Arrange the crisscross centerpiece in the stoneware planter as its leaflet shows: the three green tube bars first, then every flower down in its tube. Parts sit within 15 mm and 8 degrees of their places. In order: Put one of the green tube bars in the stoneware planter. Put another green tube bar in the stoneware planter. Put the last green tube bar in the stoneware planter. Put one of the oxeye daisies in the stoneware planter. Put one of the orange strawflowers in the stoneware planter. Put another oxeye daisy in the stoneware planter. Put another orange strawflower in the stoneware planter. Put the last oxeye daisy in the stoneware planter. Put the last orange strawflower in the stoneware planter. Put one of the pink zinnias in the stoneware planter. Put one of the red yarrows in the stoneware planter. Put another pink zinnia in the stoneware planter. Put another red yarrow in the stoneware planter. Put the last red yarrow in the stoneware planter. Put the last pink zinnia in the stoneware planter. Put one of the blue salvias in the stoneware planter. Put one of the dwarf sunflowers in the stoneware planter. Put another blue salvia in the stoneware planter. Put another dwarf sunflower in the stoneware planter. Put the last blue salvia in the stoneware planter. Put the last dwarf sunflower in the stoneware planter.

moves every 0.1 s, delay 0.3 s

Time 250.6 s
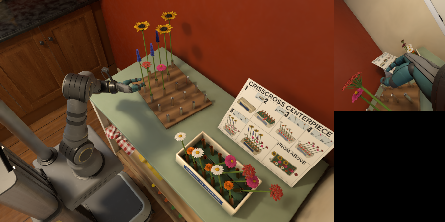C555 R463700437585504552552487416012t513522605i513556605m506537562e421648382

R502500502
hold
hold
R508499504
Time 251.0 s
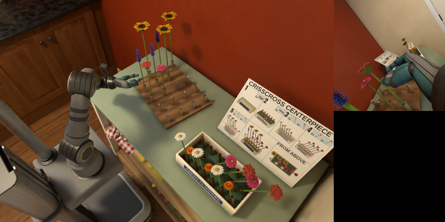C555 R461702445585503553553487416012t513522605i513556605m506537562e421652388

R514499508
R520499511
R521500512
R521500512
R519499511
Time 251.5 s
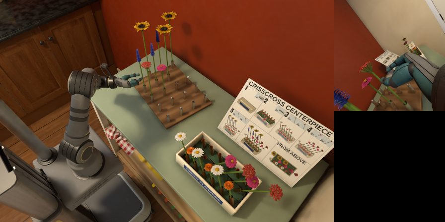C555 R462702446585503553553487416012t513522605i513556605m506537562e421652388

R514499507
hold
R503500501
Rt500504500i500497500
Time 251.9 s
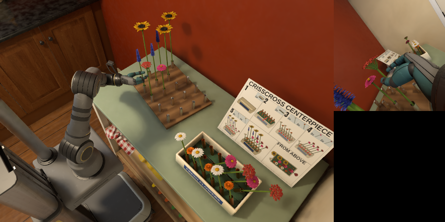C555 R468702449585503553553487416012t513522605i513556605m506537562e423654390

Rt500506500i500495500
Ri500495500
Rt500505500i500494500
Rt500505500i501495500
